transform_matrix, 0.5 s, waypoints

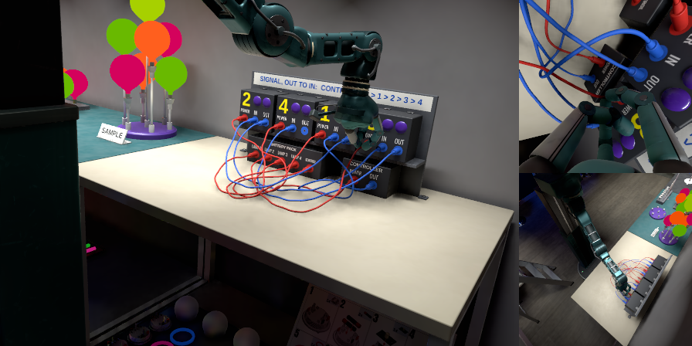R 645 -191 129, 57 -2 -82, 82 -2 57, 15, tips 0 30 107, 8 4 148, -8 5 148. Base. Camera -373 -566 367, 80 52 -29, 56 -82 8
matrix: 0.028 0.823 0.568 0.645 1.000 -0.024 -0.015 -0.191 0.001 0.568 -0.823 0.129; gripper: 0.015; thumb: 0.000 0.030 0.107; index: 0.008 0.004 0.148; middle: -0.008 0.005 0.148
base: 0.000 0.000 0.000

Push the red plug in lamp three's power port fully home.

matrix: 0.026 0.820 0.572 0.646 1.000 -0.022 -0.014 -0.191 0.001 0.572 -0.820 0.129; gripper: 0.037; index: 0.022 0.013 0.147; middle: -0.022 0.013 0.147
